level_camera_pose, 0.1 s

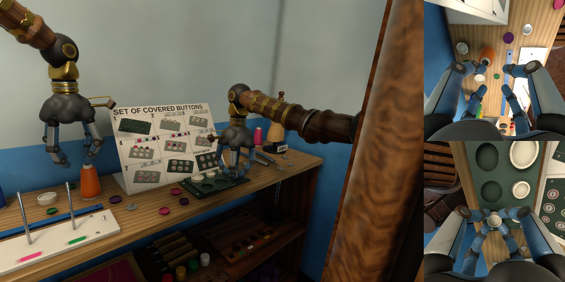R 99 349 770, 0 100 0, 23 0 97, 31, tips 0 -26 179, 25 0 179, 0 25 179, -25 0 180. L -377 244 593, 1 100 0, 99 -1 -11, 58, tips 0 38 179, 38 0 179, 0 -39 179, -38 0 179. Base. Camera 392, 1 29 96, 100 -4 0
R525587442500600500523500597031t500500500i500500500m500500500r500500500 L406561398501600500599499489058t500500500i500500500m500500500r500500500 B500500500

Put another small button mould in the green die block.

R525587442500600500523499597016t500503499i496500498m500497499r504500498 L393565398500600500600500490058
